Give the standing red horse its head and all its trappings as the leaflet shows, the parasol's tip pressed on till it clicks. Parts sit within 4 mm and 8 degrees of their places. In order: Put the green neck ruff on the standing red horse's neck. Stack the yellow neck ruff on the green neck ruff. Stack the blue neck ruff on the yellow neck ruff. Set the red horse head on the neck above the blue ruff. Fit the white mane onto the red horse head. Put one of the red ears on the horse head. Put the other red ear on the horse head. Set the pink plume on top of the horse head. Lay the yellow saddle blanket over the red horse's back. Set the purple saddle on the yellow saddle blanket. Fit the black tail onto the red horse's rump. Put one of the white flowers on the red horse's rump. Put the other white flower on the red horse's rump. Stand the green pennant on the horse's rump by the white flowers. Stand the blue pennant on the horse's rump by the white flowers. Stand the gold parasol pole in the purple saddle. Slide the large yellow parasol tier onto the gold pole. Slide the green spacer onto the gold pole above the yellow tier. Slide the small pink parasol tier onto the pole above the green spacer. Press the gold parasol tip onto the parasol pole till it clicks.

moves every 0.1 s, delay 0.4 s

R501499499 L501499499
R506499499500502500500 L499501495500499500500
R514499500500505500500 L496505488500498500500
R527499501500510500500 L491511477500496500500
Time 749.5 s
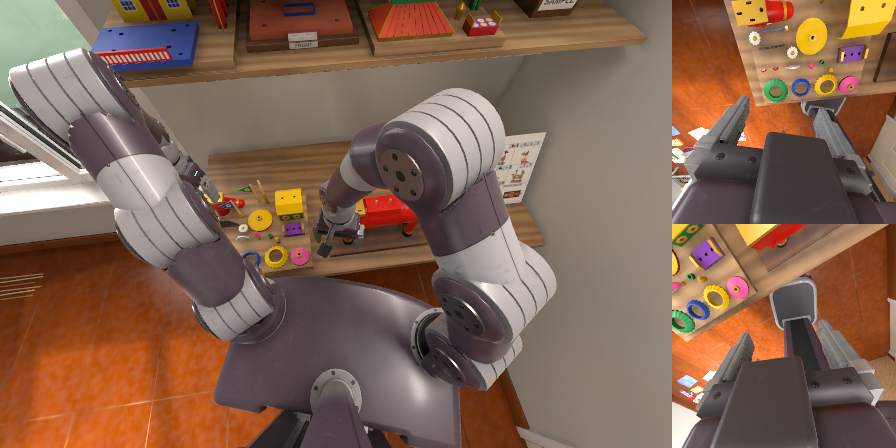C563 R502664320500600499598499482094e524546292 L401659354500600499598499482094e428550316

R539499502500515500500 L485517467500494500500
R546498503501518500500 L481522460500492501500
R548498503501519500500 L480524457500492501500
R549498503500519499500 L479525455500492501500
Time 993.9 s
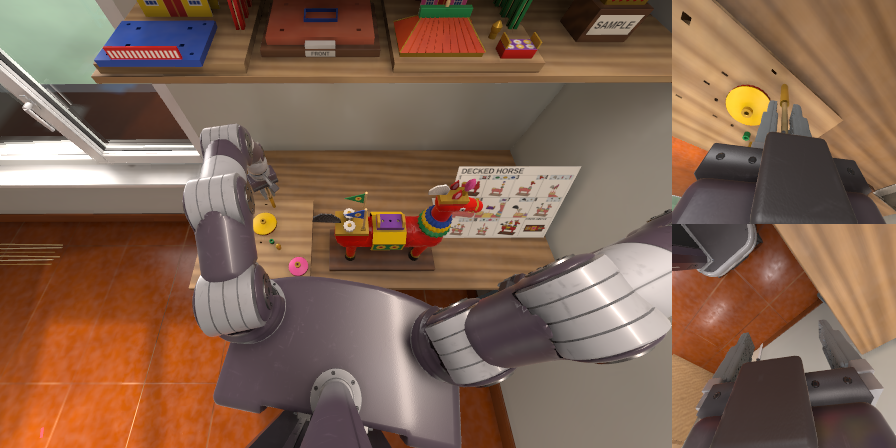C563 R615692283501600501552499585094e603565277 L435713390500600500587500549020e444602347

L500495500
L499491500
L499487499
L500486499
L500487499
L500489499
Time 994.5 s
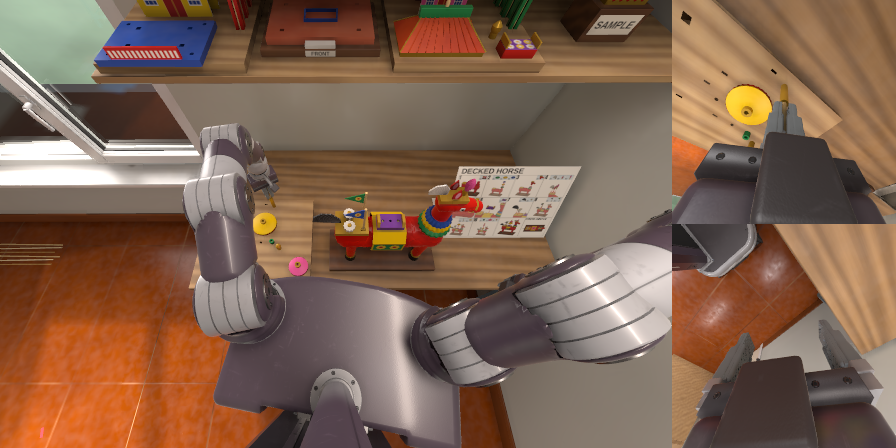C563 R615692283501600501552499585094e603565277 L435712390500600500587500549008e444601347

hold
hold
L499499499
hold
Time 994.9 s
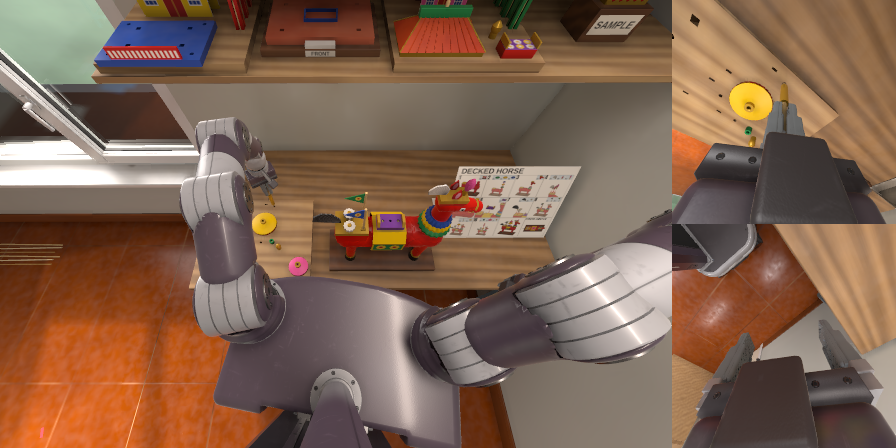C563 R615692283501600501552499585094e603565277 L435707391500600500587500549008e444597346

hold
hold
L501491497
L503482493
L509473482
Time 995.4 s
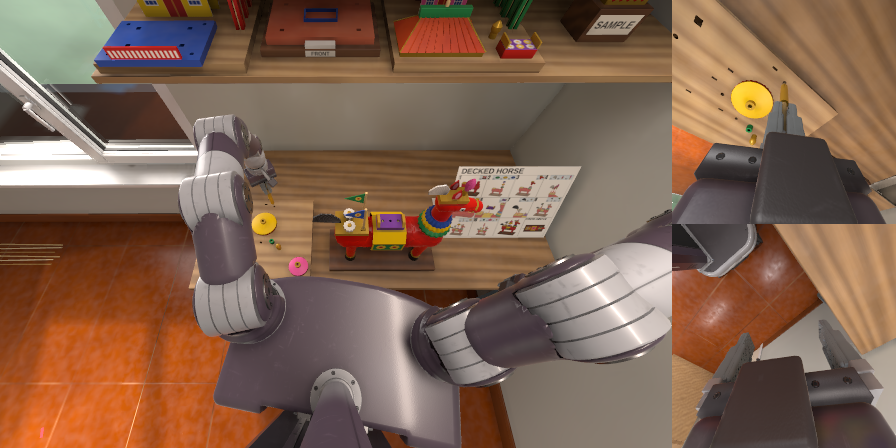C563 R615692283501600501552499585094e603565277 L435706390500600500587500549008e444595346

L517469470
L524467463
L529468462
L534469465
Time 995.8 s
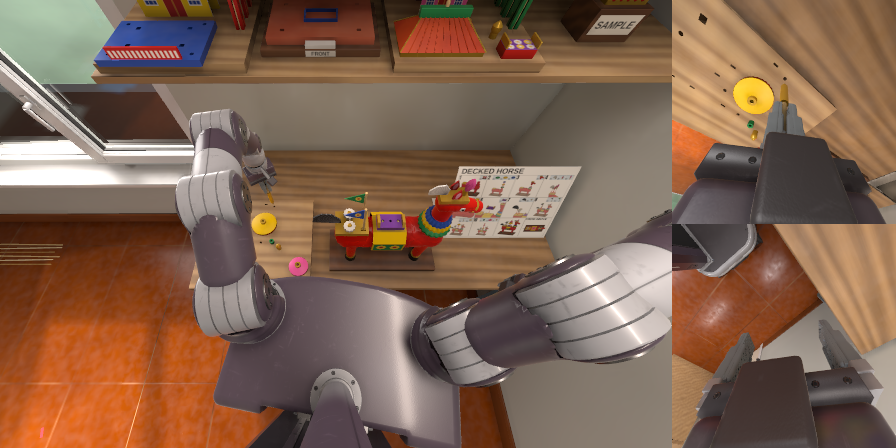C563 R615692283501600501552499585094e603565277 L436701388500600500587500549008e444591345

L538470471
L542469477
L545469481
L547470486
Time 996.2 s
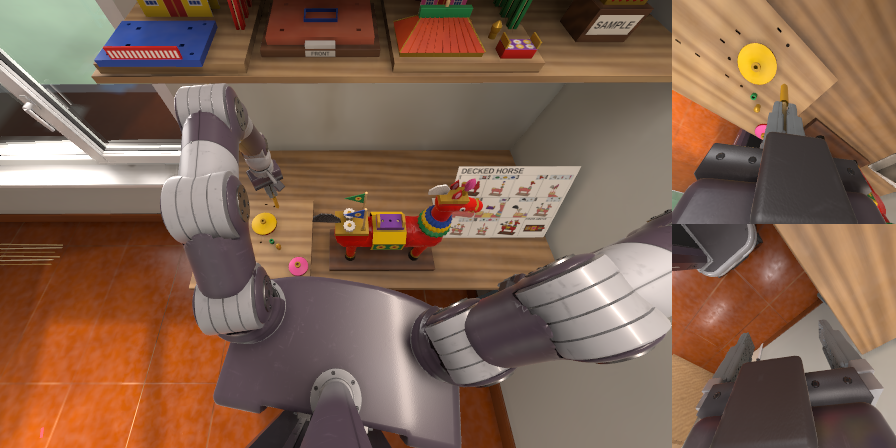C563 R615692283501600501552499585094e603565277 L446687374500600501587500550008e450573337

L548470491
L549469494
L549469496
L549470497
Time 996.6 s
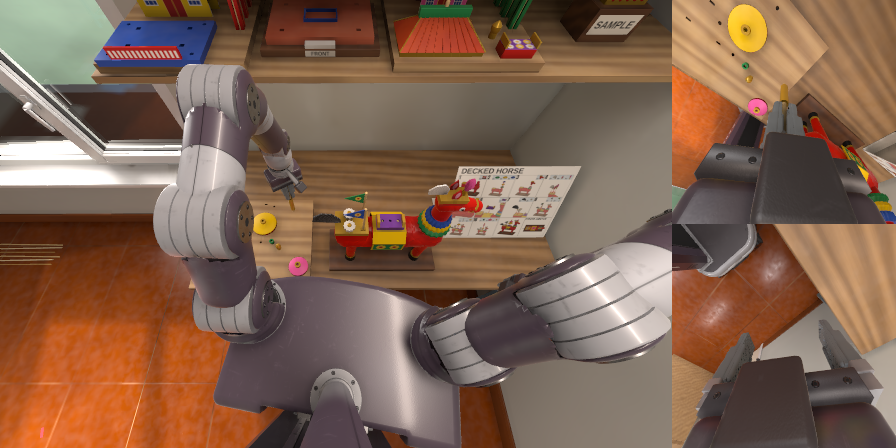C563 R615692283501600501552499585094e603565277 L465674365499600500587501550008e461560327

L550469497
L549470497
L549470497
L550470496
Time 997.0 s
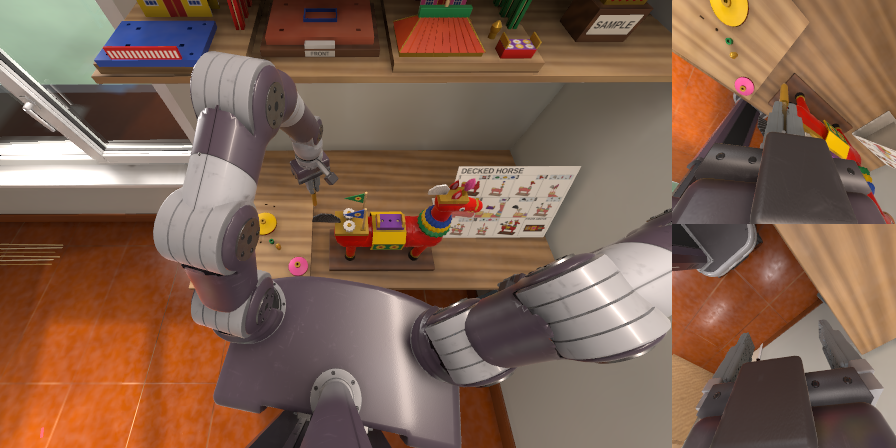C563 R615692283501600501552499585094e603565278 L485662363499600500587501550008e471553320

L549472494500500498500
L551478488
L551486481
L549494474
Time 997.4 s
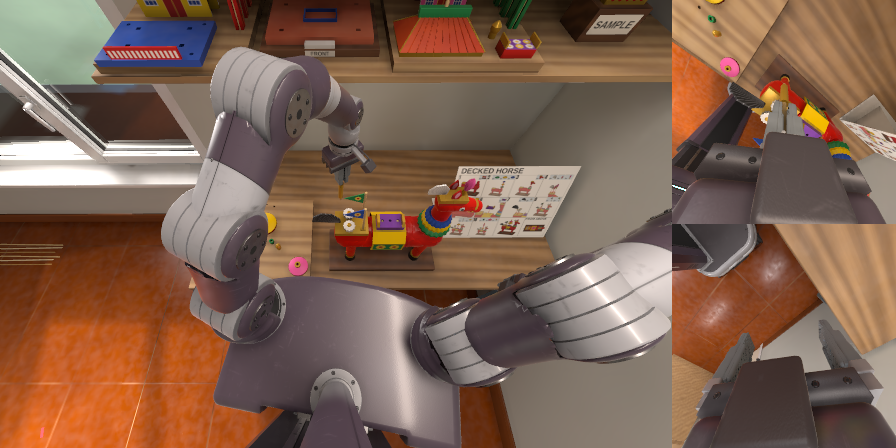C563 R615692283501600501552499585094e603565278 L506649362499600500587501550008e479549314

L545501469
L534508470
L523513474
L512517484
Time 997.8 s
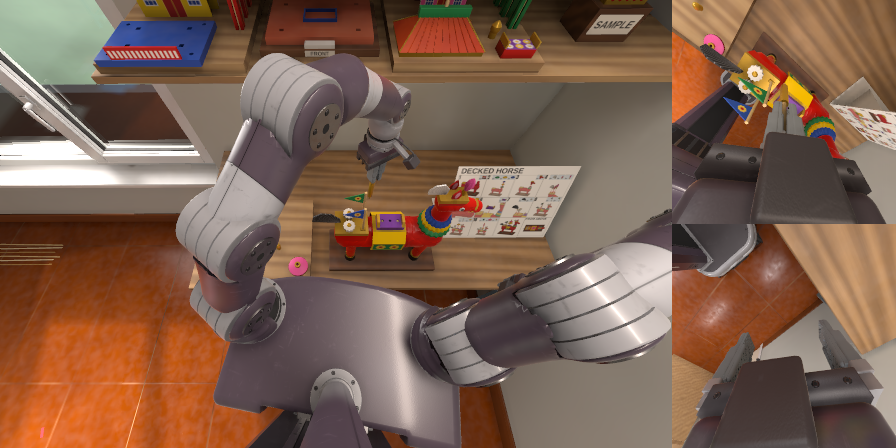C563 R615692283501600501552499585094e602565277 L527642356499600500587500550008e488549310

L504517493
L500511498
hold
L499500499
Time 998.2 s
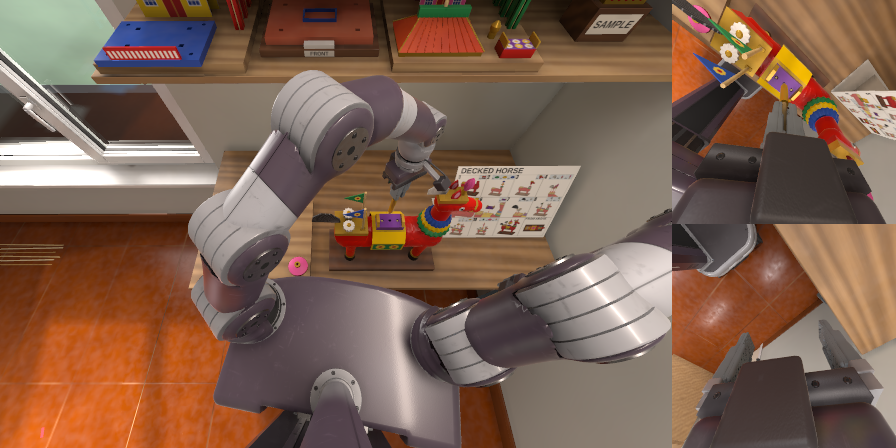C563 R614692283501600501552499585094e602565278 L540646345499600501587500550008e495551306

hold
hold
hold
hold
hold
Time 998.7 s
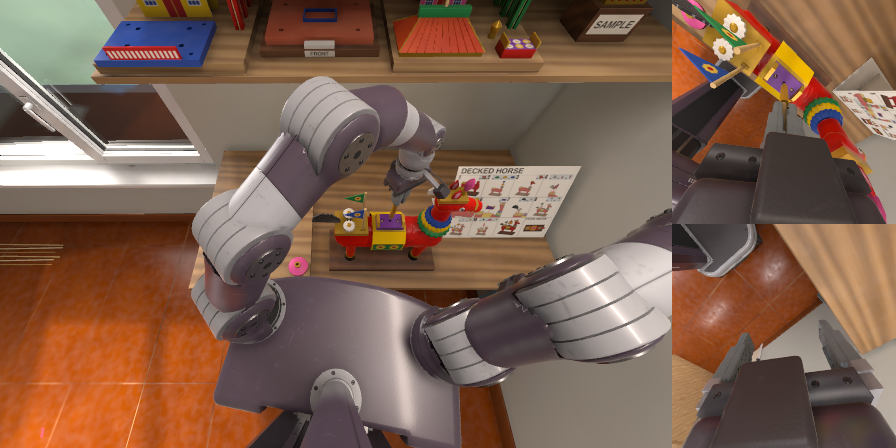C563 R614692283501600501552499585094e602565278 L541650344500600500587500550008e498553306

L498498499
hold
hold
hold
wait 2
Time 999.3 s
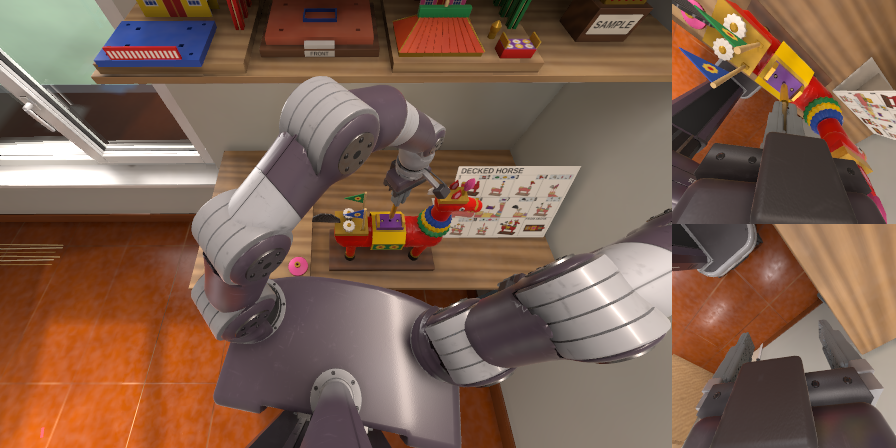C563 R614692283501600501552499585094e602565278 L541650344500600500587500550008e497553306

hold
L499501499
L499502499
L499503499
L499504499
L499504499
L499504499
L499504499
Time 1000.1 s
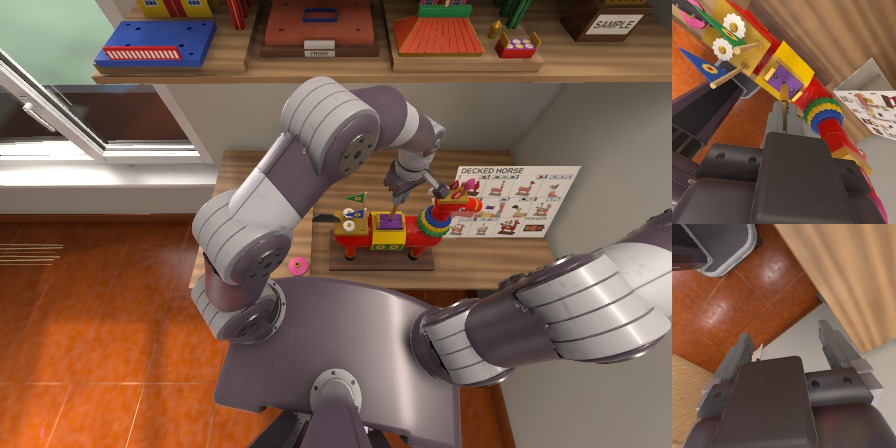C563 R614692283501600501552499585094e602565278 L541650344500600500587500550008e498553307

L499504499
L499504499
L498504499
L498504499
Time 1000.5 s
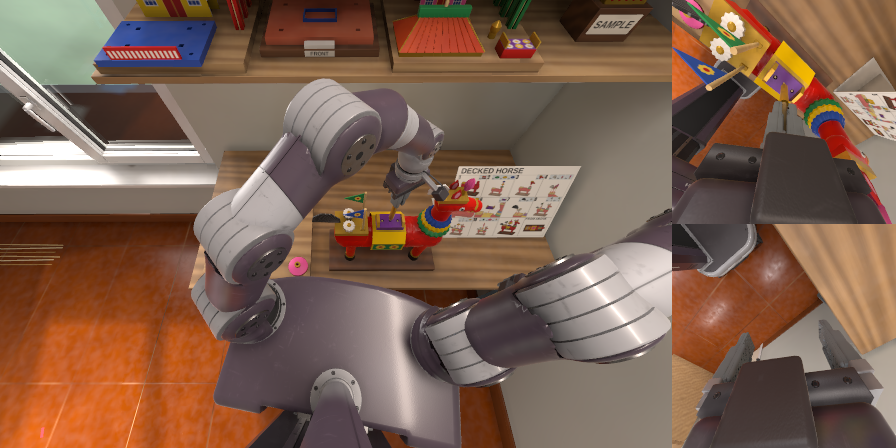C563 R614692283501600501552499585094e602565278 L541652344500600500587500550008e498554307

L499504499
L499504499
L499504499
hold
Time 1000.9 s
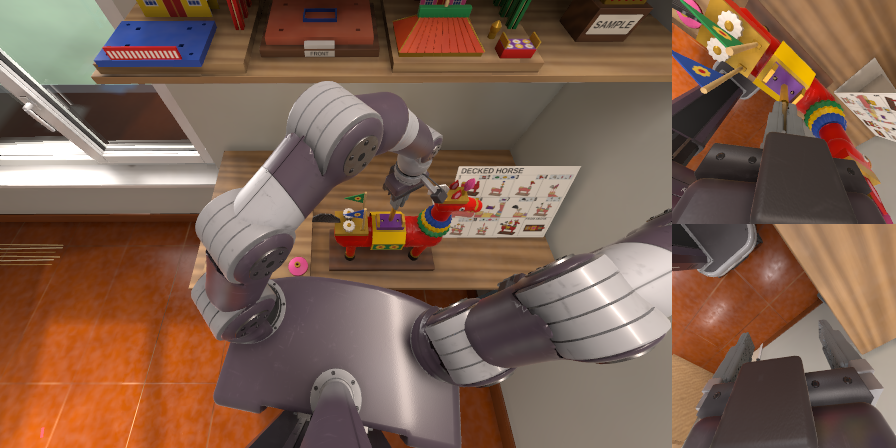C563 R614692283501600501552499585094e602565278 L541655344500600500587500550008e499555307

L499499499
hold
hold
hold
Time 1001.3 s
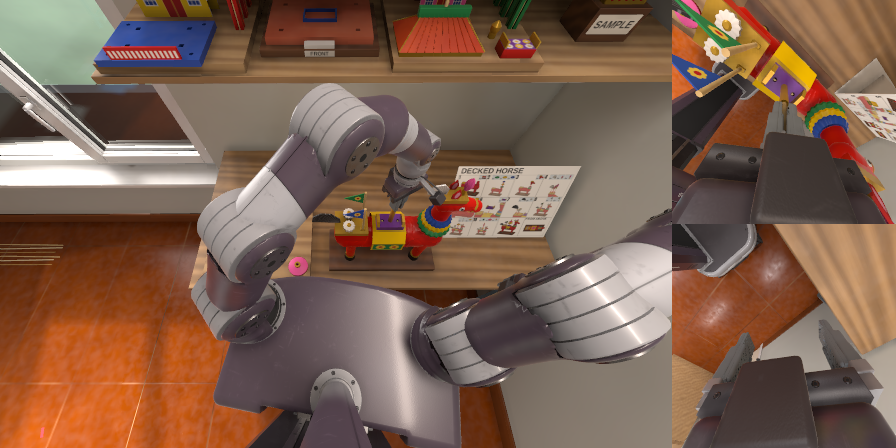C563 R614692283501600501552499585094e602565278 L541657344500600500587500550008e500556308

hold
hold
L498499499500500500509
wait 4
R499497499 L499498499
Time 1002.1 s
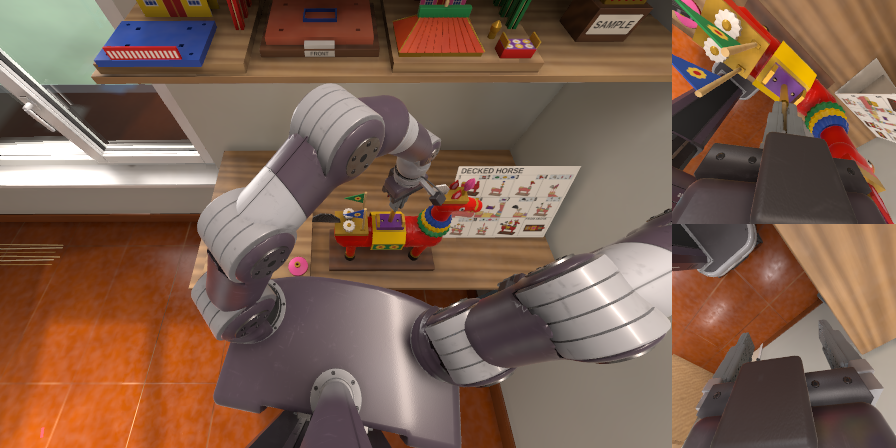C563 R614692283501600501552499585094e602565278 L541657344500600500587500550017e500556308

R499492499e500494500 L499493499e501494501
R499485499e501487500 L499485500e501486501
R498479499e501480500 L499478499e500480501
R498474499e500475500 L498474499e499478499
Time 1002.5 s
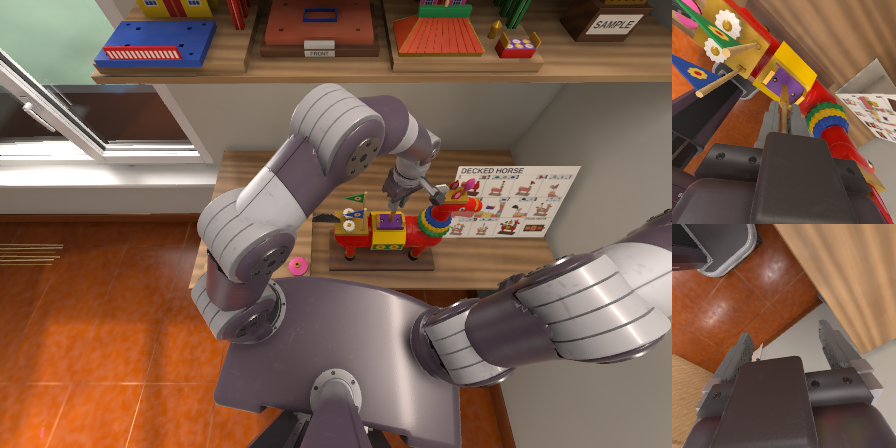C563 R614692283501600501552499585094e602565278 L541657344500600500587500550017e500556308

R499472499e499474499 L499472499e499477499
R499476499e500477500 L499476499e500478500
R499478500e501479500 L499478499e501479501
R499478500e501479500 L499478499e501479501
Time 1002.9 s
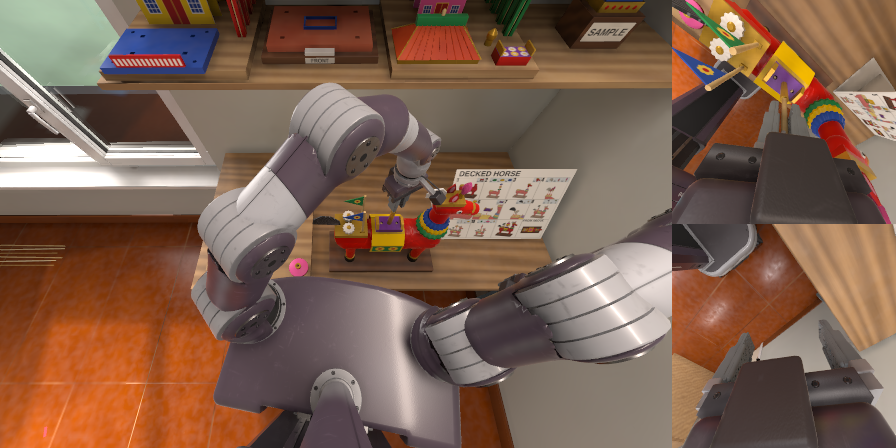C563 R614691283501600501552499585094e602565277 L541656344500600500587500550017e499556308

R499477499e500478500 L499477499e500478501
R499477499e501478500 L498477499e500478501
R499478499e501480500 L498479499e501479501
R498484499e502485501 L498484499e502482502
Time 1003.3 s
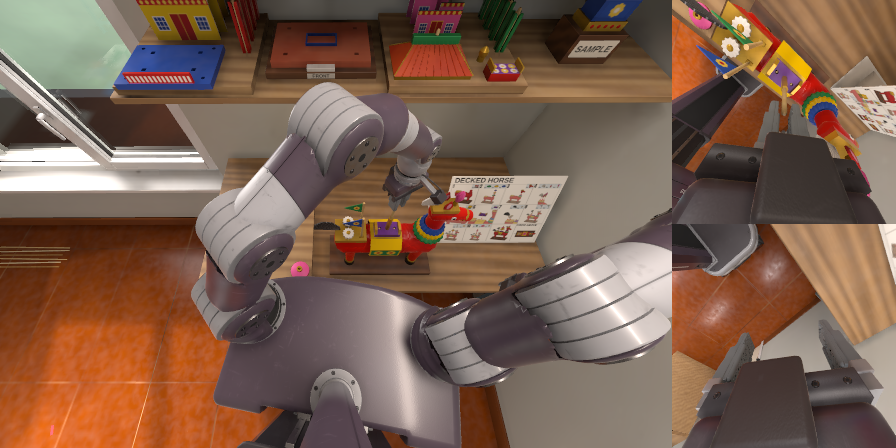C563 R614690283501600501552499585094e602564277 L541655344500600500587500550017e499555308

R499491499 L499491499e502489502
hold
hold
hold
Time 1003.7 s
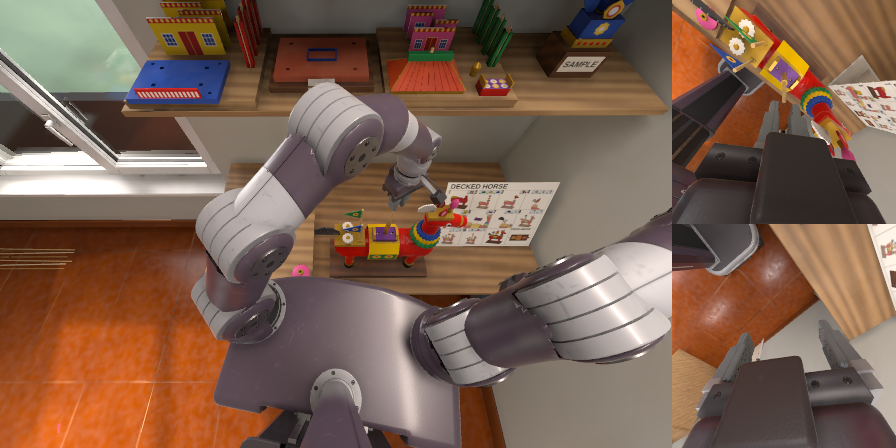C563 R614690283501600501552499585094e602564277 L541655344500600500587500550017e499555308

L498498499
L498498499500500500517
L493500500
L486503502
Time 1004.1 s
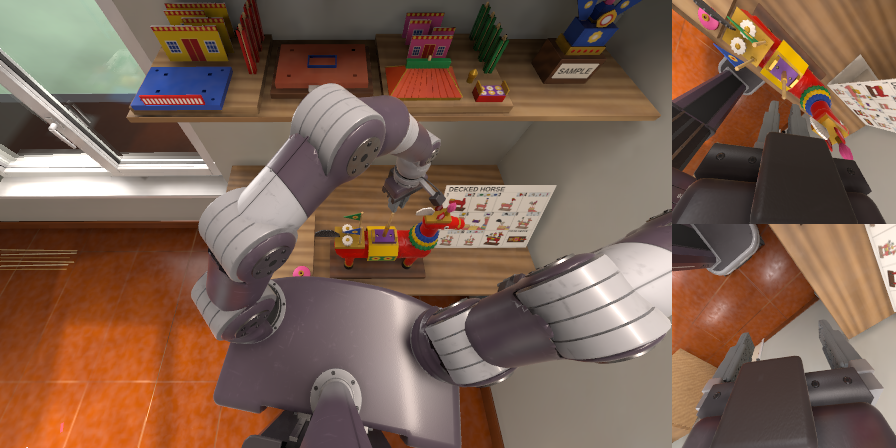C563 R614692283500600501552499585094e602565278 L541657344500600500587500550017e500556308

L473506505
L460508508
L452510509
L449512510
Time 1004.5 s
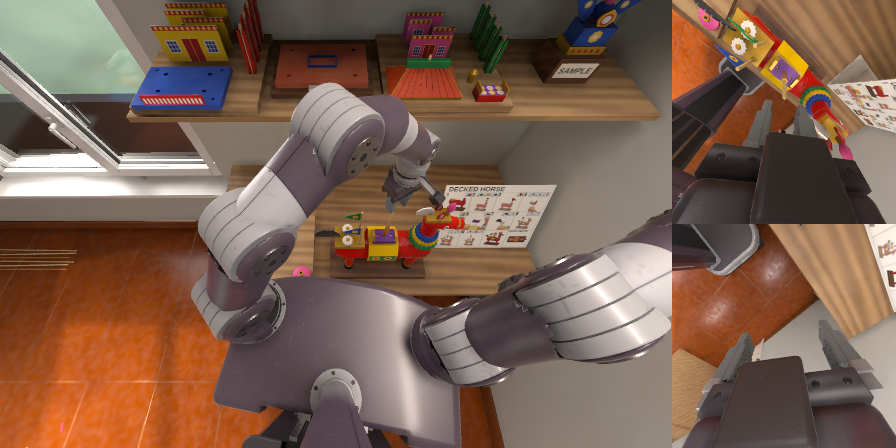C563 R614692283501600501552499585094e602565278 L540657344500600500587500550034e499556308

L448513510
L448514510
L448515511
L449518510
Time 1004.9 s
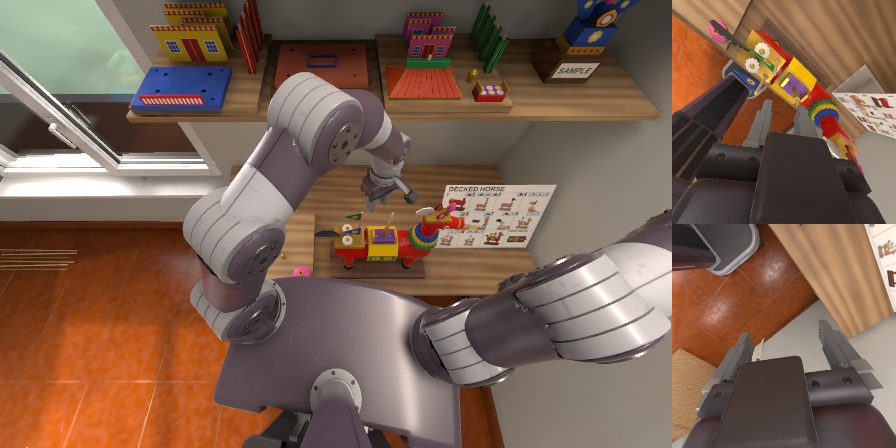C563 R614692283500600501552499585094e602565278 L528660347500600500587500550034e492554311

L452523509
L455529509
L458535508
L461538508
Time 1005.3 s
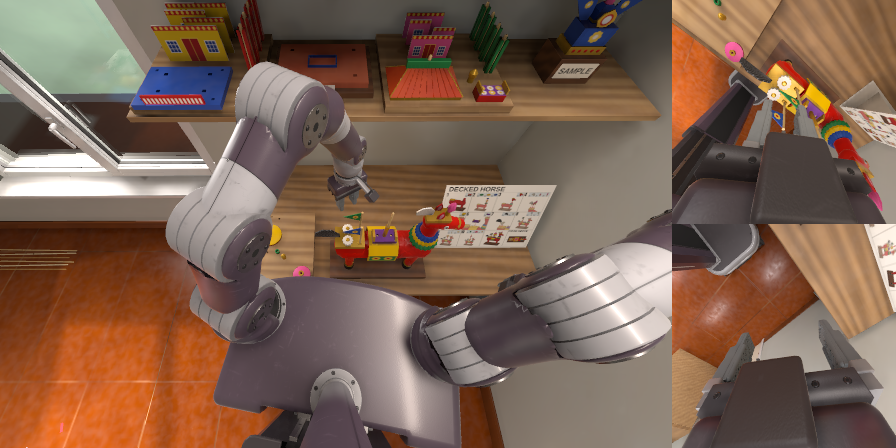C563 R615692283501600501552499585094e603565278 L504667352501600500587500550034e483554316

L462539508
L462539508501500501500
L462539507
L462539507
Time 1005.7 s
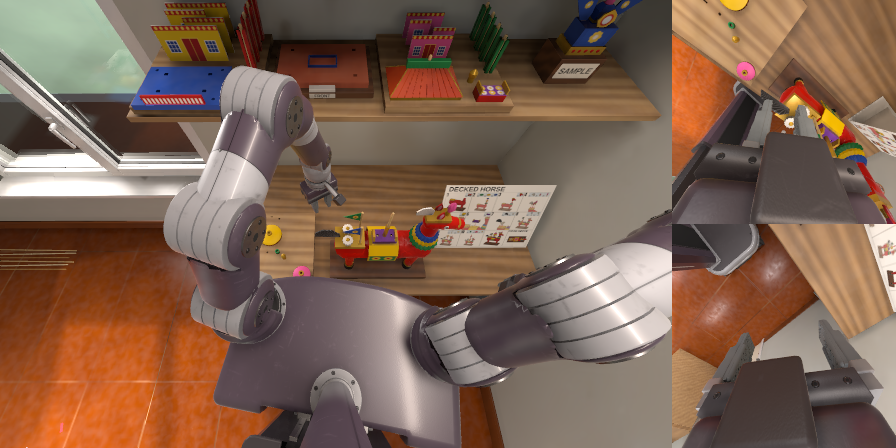C563 R615692283501600501552499585094e603565277 L486679356501600499587500550034e475560324

L463539507
L463539507
L463539508
L463539508
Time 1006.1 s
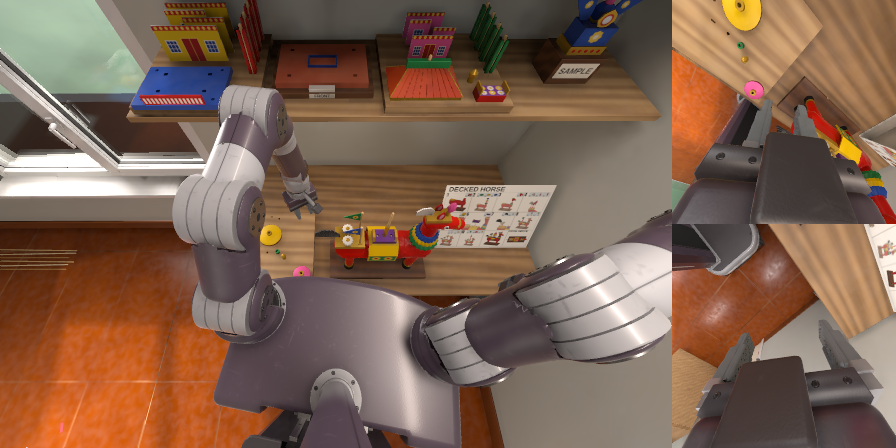C563 R615692283501600501552499585094e603565277 L470696359500600499587500550034e467573334

L463539508
L462539507
L462539507
L463540508
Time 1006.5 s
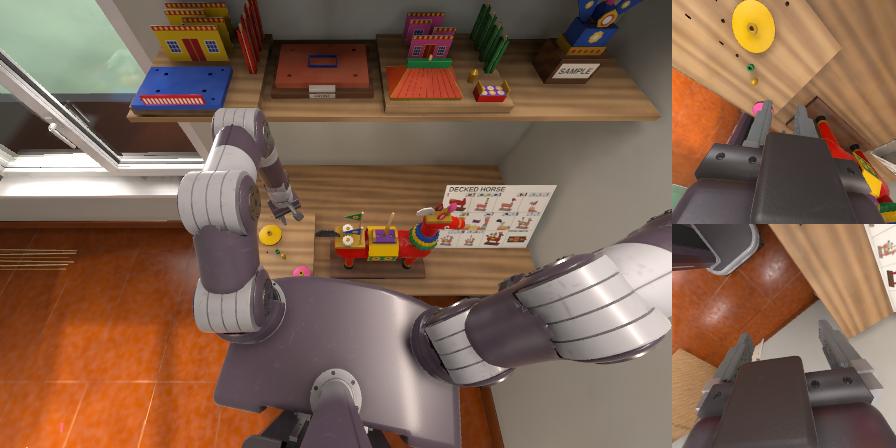C563 R615692283501600501552499585094e603565277 L455713363501600499587500549034e456589341

L466539507
L469538506
L478532504
L489525501
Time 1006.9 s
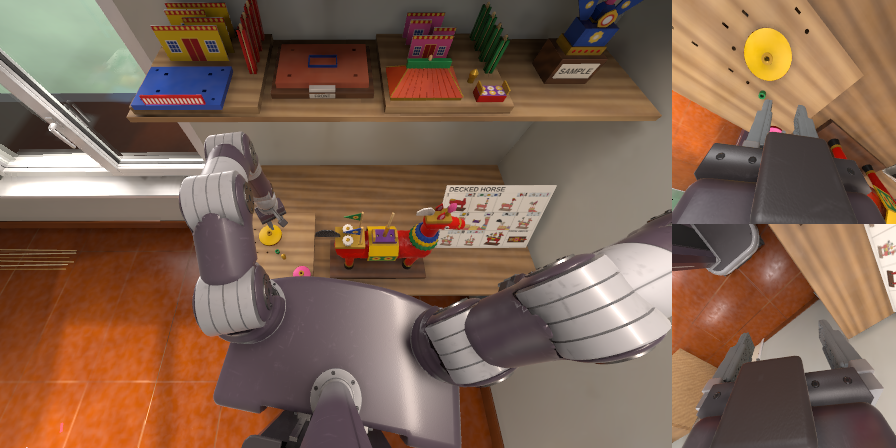C563 R615692283501600501552499585094e603565277 L440730366501600499587500549034e444606344

L496514500
hold
hold
hold
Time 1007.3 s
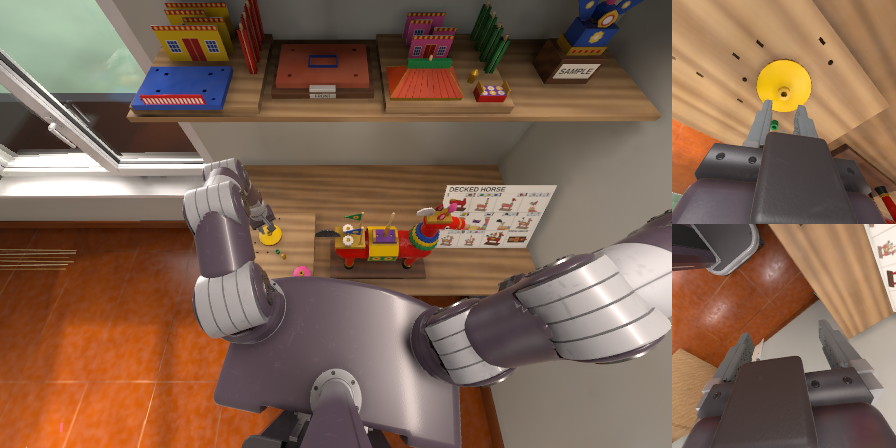C563 R615691283501600501552499585094e603565277 L428746368501600499587500550034e436624342

hold
hold
hold
L501500500
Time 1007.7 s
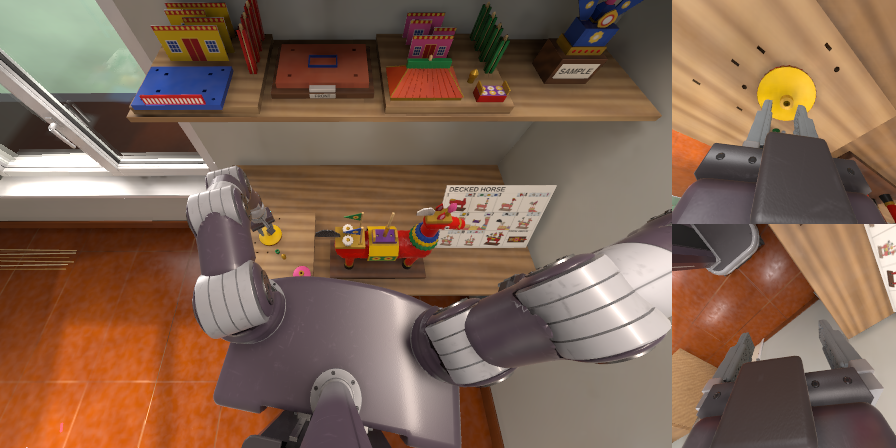C563 R615692283501600501552499585094e603565277 L427749369500600500587500550034e436628341

hold
hold
L500499499
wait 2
L501503499
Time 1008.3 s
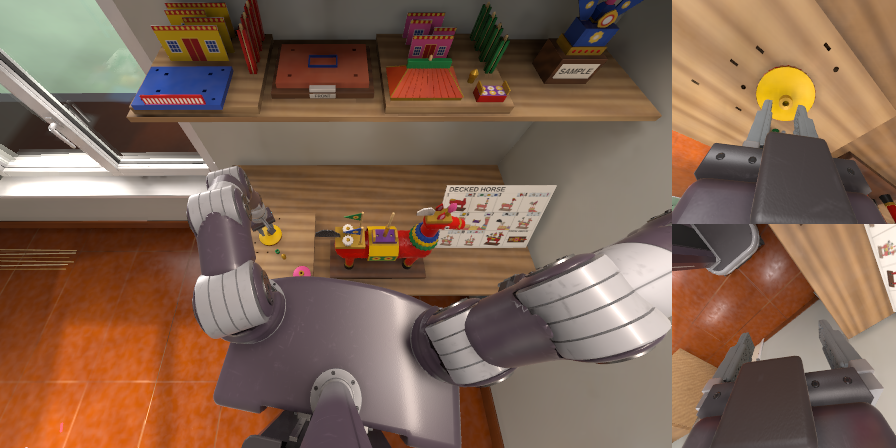C563 R615692283501600501552499585094e603565277 L427750369500600500587500549034e436629341

L501508500
L501512500
L501513501
L501511500
L500507499
L500503499
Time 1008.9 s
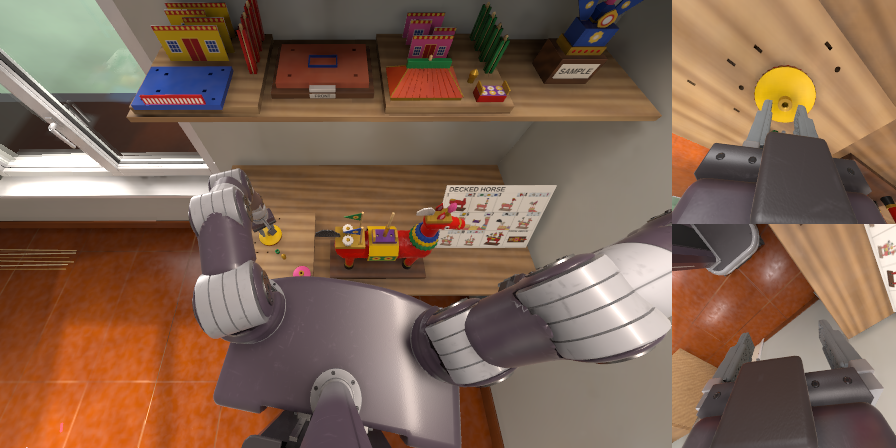C563 R615692283501600501552499585094e603565277 L427752369500600500587500549034e436631341

L500501499
hold
hold
L499499499500500500484
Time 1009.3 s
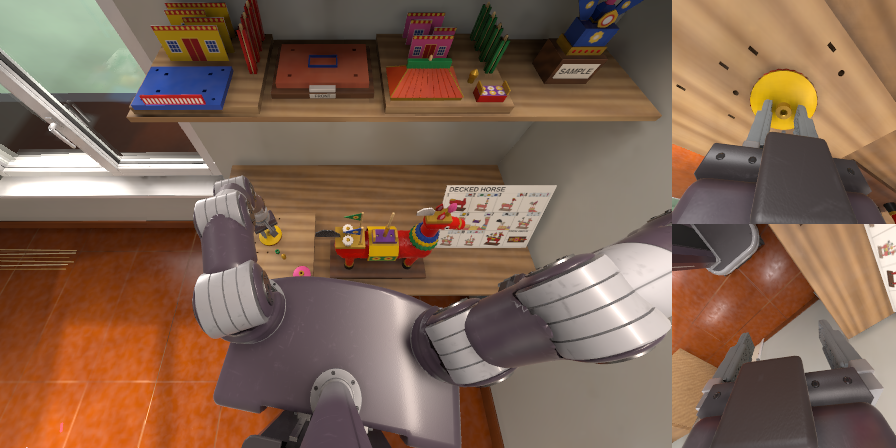C563 R615692283501600501552499585094e603565277 L428756369500600500587500549034e437636340

hold
hold
hold
hold
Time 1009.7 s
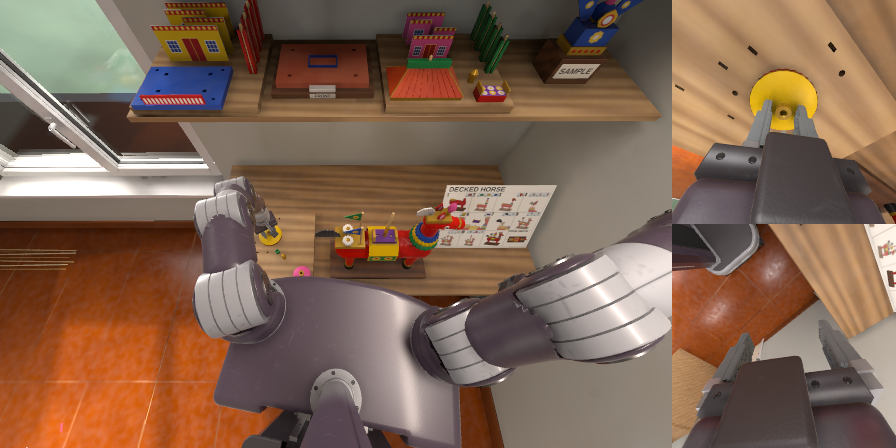C563 R615692283501600501552499585094e603565277 L428757369500600500587500549034e437637340

L500496500
L500493500
L500492499
L500493499
L500495499
hold
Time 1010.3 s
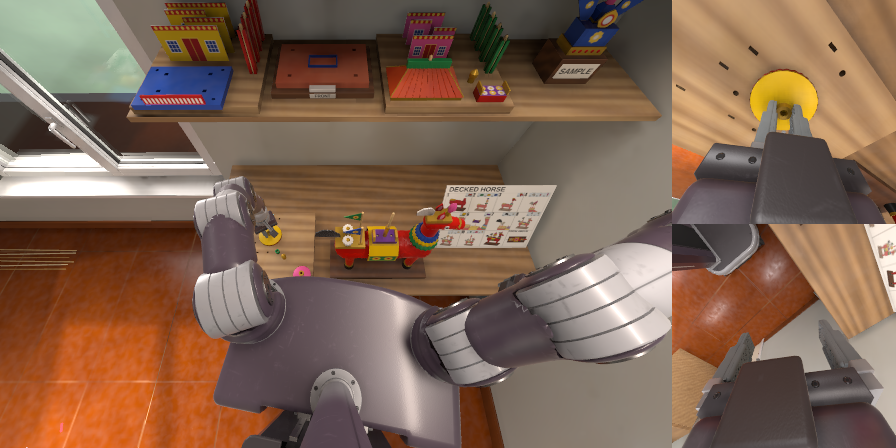C563 R615692283501600501552499585094e603565277 L428756369500600500587500549021e437636340

hold
hold
L501491499
L503482498
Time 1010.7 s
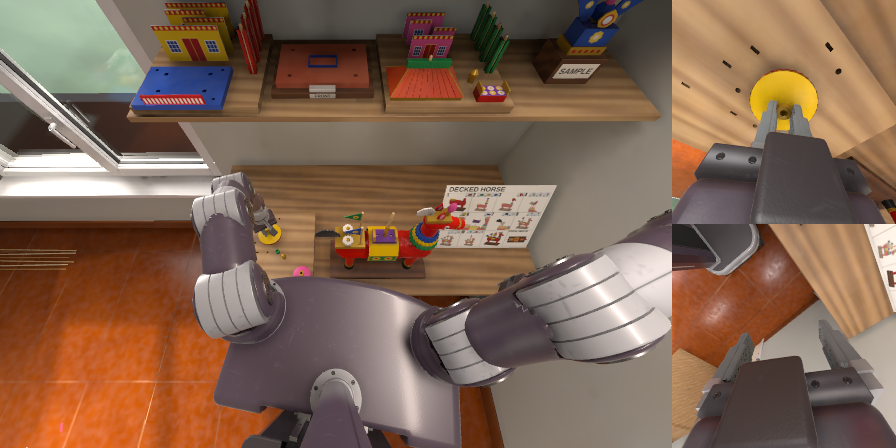C563 R615692283501600501552499585094e603565277 L428754369500600500587500549021e437633341

L510470497
L518461495
L525455494
L529454493
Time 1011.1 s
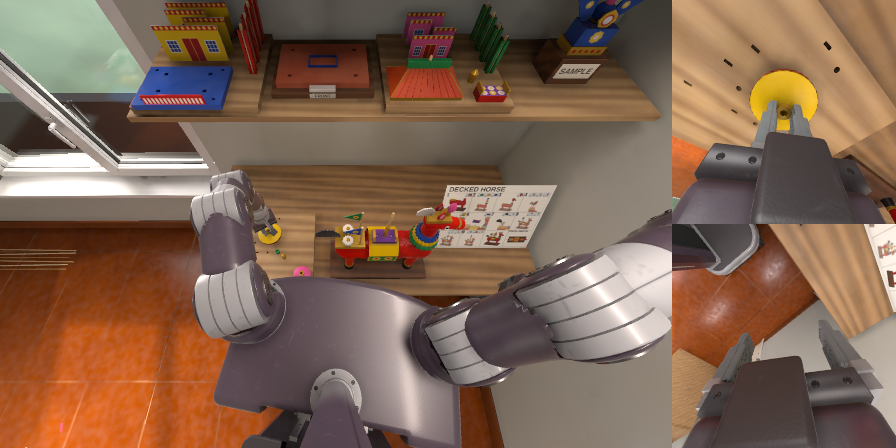C563 R615692283501600501552499585094e603565277 L428751369500600500587500549021e437632341

L530454492
L531454492
L530455492
L530455492
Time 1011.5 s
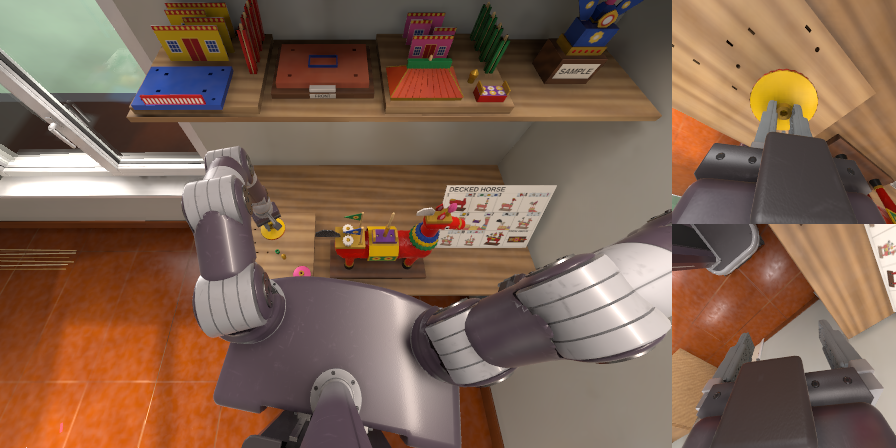C563 R615692283501600501552499585094e603565277 L436735367500600500587500550021e441614344

L530454493
L530454493
L530454492
L530455492
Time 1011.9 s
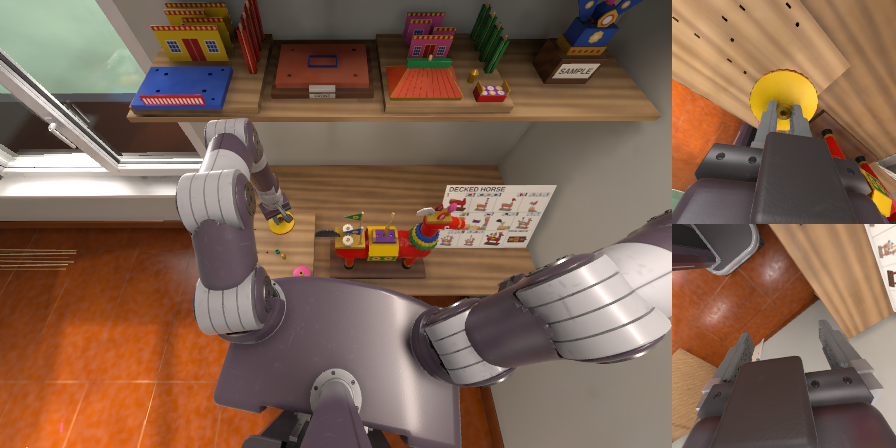C563 R615692283501600501552499585094e603565277 L449715364500600500587500549021e450594342

L530455492
L531455493
L533457492
L535458491
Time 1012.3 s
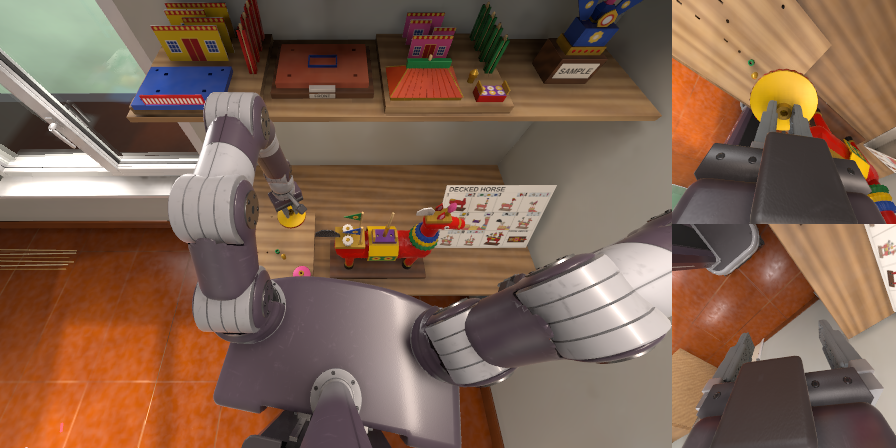C563 R615692283501600501552499585094e603565277 L462696362499600500587500550021e460576336

L538461491
L541464490
L545469489
L547475489
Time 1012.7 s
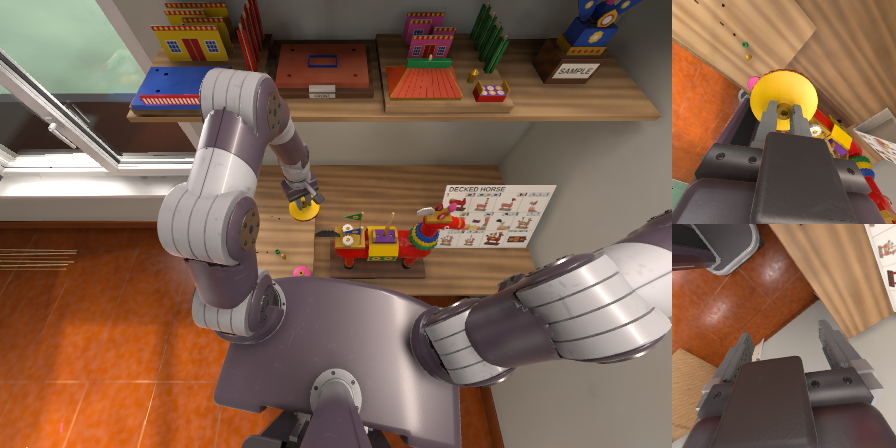C563 R615692283501600501552499585094e603565277 L475678358499600500587500550021e468561326

L549480488
L551482488
L551483488
L551484488
